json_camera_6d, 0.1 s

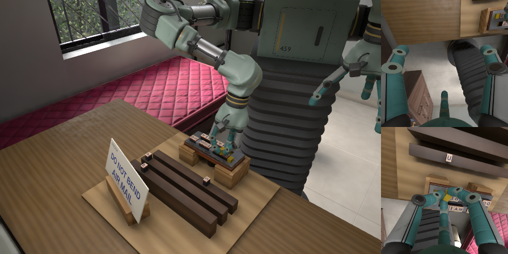R 101 66 807, -15 86 50, -52 -50 70, 11, tips 0 -8 147, 15 7 148, -15 6 148. L 367 -47 612, 0 81 58, -95 -18 24, 142, tips 0 82 147, 71 -41 147, -71 -41 147. Base. Camera 659, 0 -82 -58
{"right": {"position": [0.101, 0.066, 0.807], "rotation": [-0.844, 0.153, -0.515, -0.516, -0.495, 0.699], "gripper": 0.011, "thumb": [0.000, -0.008, 0.147], "index": [0.015, 0.007, 0.148], "middle": [-0.015, 0.006, 0.148]}, "left": {"position": [0.367, -0.047, 0.612], "rotation": [-0.297, 0.553, -0.778, -0.955, -0.176, 0.240], "gripper": 0.142, "thumb": [0.000, 0.082, 0.147], "index": [0.071, -0.041, 0.147], "middle": [-0.071, -0.041, 0.147]}, "base": [0.000, 0.000, 0.000]}

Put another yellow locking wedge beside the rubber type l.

{"right": {"position": [0.133, 0.057, 0.832], "rotation": [-0.672, 0.235, -0.702, -0.725, -0.401, 0.560], "gripper": 0.000, "thumb": [0.000, -0.008, 0.147], "index": [0.008, 0.005, 0.146], "middle": [-0.007, 0.005, 0.146]}, "left": {"position": [0.366, -0.047, 0.613], "rotation": [-0.297, 0.554, -0.778, -0.955, -0.175, 0.240], "gripper": 0.142, "thumb": [0.000, 0.082, 0.147], "index": [0.071, -0.041, 0.147], "middle": [-0.071, -0.041, 0.147]}, "base": [0.000, 0.000, 0.000]}
